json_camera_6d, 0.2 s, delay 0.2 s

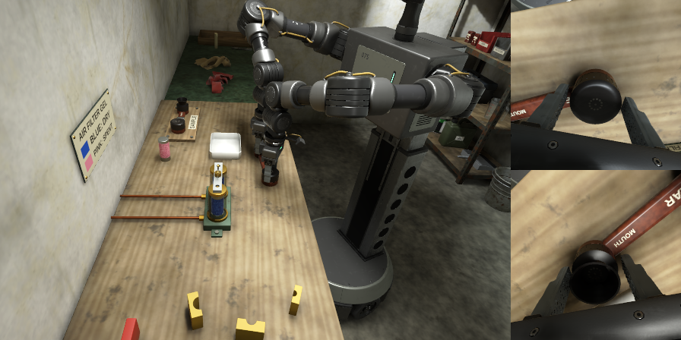R 22 -92 1256, -7 81 58, -32 54 -78, 64. L 53 9 1122, -7 81 58, -32 53 -78, 70. Base. Camera 707, 7 -81 -59
{"right": {"position": [0.022, -0.092, 1.256], "rotation": [0.945, 0.242, -0.222, -0.321, 0.537, -0.780], "gripper": 0.064}, "left": {"position": [0.053, 0.009, 1.122], "rotation": [0.944, 0.242, -0.224, -0.323, 0.535, -0.781], "gripper": 0.070}, "base": [0.000, 0.000, 0.000]}

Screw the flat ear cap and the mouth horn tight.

{"right": {"position": [0.023, -0.093, 1.256], "rotation": [0.945, 0.242, -0.221, -0.320, 0.537, -0.780], "gripper": 0.049}, "left": {"position": [0.053, 0.009, 1.122], "rotation": [0.944, 0.242, -0.224, -0.322, 0.535, -0.781], "gripper": 0.058}, "base": [0.000, 0.000, 0.000]}
